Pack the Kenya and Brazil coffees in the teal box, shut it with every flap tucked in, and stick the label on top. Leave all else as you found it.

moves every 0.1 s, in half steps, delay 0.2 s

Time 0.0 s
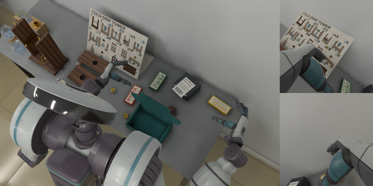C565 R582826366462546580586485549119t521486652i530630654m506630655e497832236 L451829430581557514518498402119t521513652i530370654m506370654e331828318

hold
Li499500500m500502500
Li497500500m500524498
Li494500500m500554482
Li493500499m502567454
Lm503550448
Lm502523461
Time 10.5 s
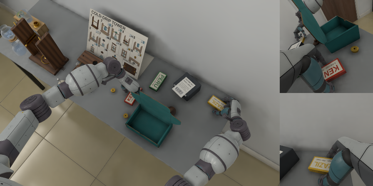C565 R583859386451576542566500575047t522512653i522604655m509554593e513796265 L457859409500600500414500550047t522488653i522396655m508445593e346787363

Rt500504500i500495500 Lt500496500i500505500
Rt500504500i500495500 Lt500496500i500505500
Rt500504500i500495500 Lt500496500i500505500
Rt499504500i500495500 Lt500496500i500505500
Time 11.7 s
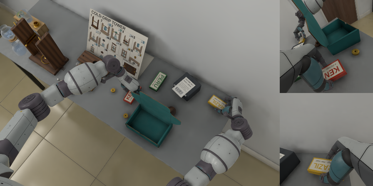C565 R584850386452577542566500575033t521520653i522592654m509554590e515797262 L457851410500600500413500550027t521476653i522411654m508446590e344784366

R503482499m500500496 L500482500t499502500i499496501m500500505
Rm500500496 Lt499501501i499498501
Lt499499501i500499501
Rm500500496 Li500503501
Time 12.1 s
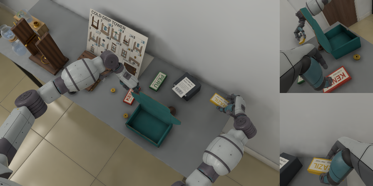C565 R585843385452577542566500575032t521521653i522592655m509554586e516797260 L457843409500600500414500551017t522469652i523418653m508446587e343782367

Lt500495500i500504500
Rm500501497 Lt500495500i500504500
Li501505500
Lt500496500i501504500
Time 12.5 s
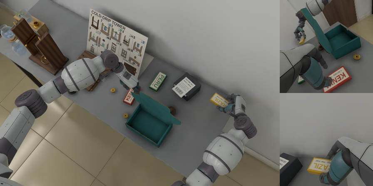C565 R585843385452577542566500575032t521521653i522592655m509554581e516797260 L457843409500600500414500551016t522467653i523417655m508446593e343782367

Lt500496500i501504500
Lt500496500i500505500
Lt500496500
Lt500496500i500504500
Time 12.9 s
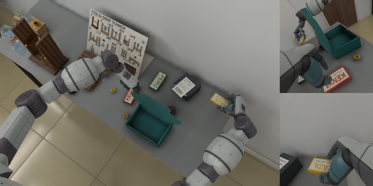C565 R585843385452577542566500575033t521521653i522592655m509555580e516797260 L457843409500600500414500551008t522462653i524422655m508446593e343782367

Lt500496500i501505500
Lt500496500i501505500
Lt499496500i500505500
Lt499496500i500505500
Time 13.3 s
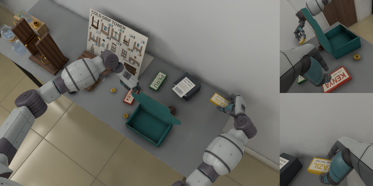C565 R585843385452577542566500575033t521521653i522592655m509555580e516797260 L457843409500600500414500551001t522458653i524428655m508446593e343782367

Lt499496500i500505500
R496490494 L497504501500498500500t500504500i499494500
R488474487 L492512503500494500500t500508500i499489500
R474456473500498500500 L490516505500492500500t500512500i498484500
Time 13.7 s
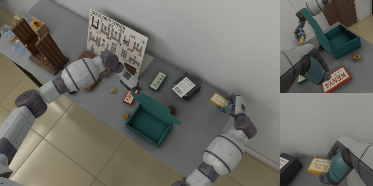C565 R584843385452577542566500575033t521521653i522592655m509555580e516797259 L457844409500600500414500551000t521453653i525433655m508446593e343782367

R459440456 L489514502502494501500t500512500i498487500
R449430444500496500500 L491510501502496501500t500512500i498488499
R439430436 Lt500512500i498489499
R434432433501496503500 Lt500512500i499489500
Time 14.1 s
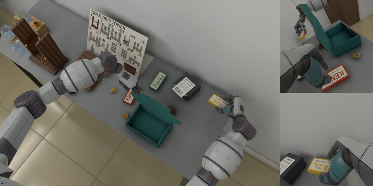C565 R580835379452577542566500576033t521521653i522592655m509555580e515803250 L455846410500600500412500547012t521464653i523419655m508446593e341783366

R432436433501494503500 Lt500512500i499489500
R429440434 Lt500512500i499489500
R423444433501494503500 Lt501512500i500488500
R418450434 Lt500512500i500488500
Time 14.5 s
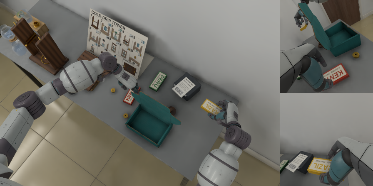C565 R566821366452577541564499577033t521521653i522592655m509555580e513810232 L454847410500600500411500546032t521478653i522405655m508446593e340783366

R417454433499494504500 Lt500512500i500489500
R411462437
R407470440 Li500496500
R401482446501496503500e463526445
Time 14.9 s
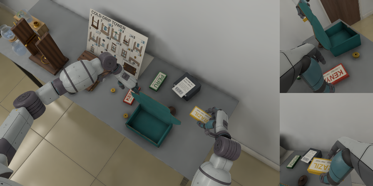C565 R547809350450577540562499578033t521521653i522592655m509555580e509816213 L454847410500600500411500546057t521495653i521389655m508446593e340783366

R396494453501494503500e457528451
R393510467e451530460
R391524481499496502500e448530469 L500498500
R394540497e443532480
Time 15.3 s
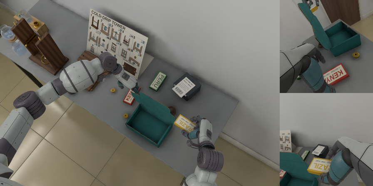C565 R526806339450577539561499580033t521521653i522592655m509555580e500822202 L454847410500600500411500546061t521497653i521387655m508446593e340783366

R401552513499496502500e441532492
R408560526
R414564539499496502500
R422564547
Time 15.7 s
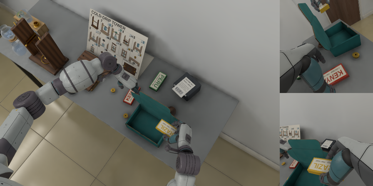C565 R504815340448577538559500581033t521521653i522592655m509555580e487828200 L454847410500600500411499546061t521497653i521387655m508446593e340783366

R430562552500498500500
R443552547
R460538536t502510499m500501499
R479522522
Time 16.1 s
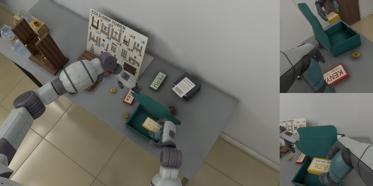C565 R488829350447577537558500582033t521521653i522592655m509555580e477833205 L454847410500600500411499546061t521497653i521387655m508446593e340783366

R493508508
hold
hold
hold
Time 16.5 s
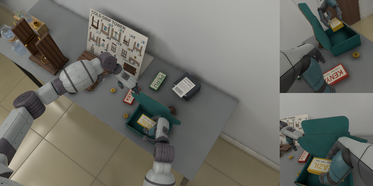C565 R484833354447577537558500582033t522521653i522592655m509556579e475834207 L454847410500600500411499546061t521497653i521387655m508446593e340783366

R498518506 L500520500t500497500i500503500
R496536511 L500538500t500495500i500504500
R494556515 L501548498i500504500
R496566516 L502542501t500495500i500504500
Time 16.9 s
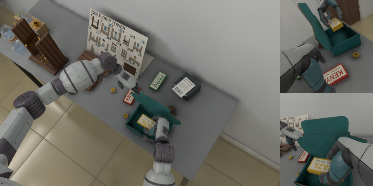C565 R484835355447577537558500582033t522521653i522592655m509556579e474835207 L454849410500600500411500546059t521496653i521388655m508446593e341785365

R494572510 L500536500t500496500i500504500
R493568506 L498530499t500496500i500504500
R497556503 L498516499t500496500i500504500
R497544501 L500506500t500496500i500504500
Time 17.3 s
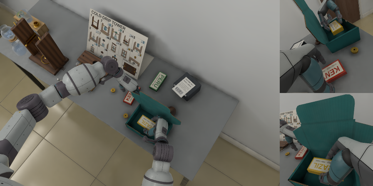C565 R483849357447577537557500582033t522521653i522592655m509556579e470836206 L454858410500600500411500546051t521491653i521393655m508446593e343788363

R499530502 Lt500496500i500504500
R500520500 Lt500496500i500505500
R500510500 Lt500496500i500505500
Lt500496500i500505500
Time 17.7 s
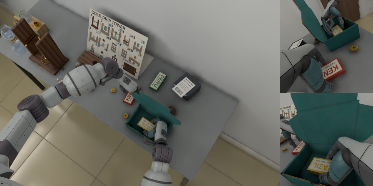C565 R482857358447577537558500582033t522521653i522592655m509556579e469836206 L454859410500600500411500546045t521487653i521398655m508446593e343788363

R500500500 Lt500496500i500505500
Lt500496500i500505500
Lt500496500i500505500
Lt500496500i500505500
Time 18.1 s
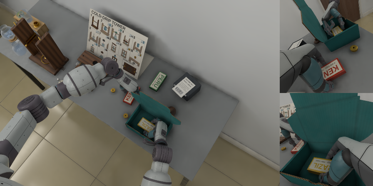C565 R482858358447577537558500582033t522521653i522592655m509556579e468836206 L454859410500600500411500546037t521482653i521404655m508446593e343788363

Lt501500500i500502500
L500498500t501497499i501505499m500500499
L500484500t501493499i501508499m500501496
L500466500t500490499i501509499
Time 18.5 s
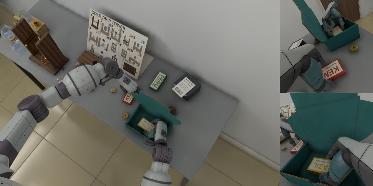C565 R482858358447577537558500582033t522521653i522592655m509556579e468836206 L454859410500600500411500546034t522481653i522407655m508446593e343788363

L500444500m500500496e484478513
L500436500t500489499i501510499m500500496e483474517
L500442500t500490499m500500496e486478514
Rt500510499 L501460498498500499500m500500496e493486508
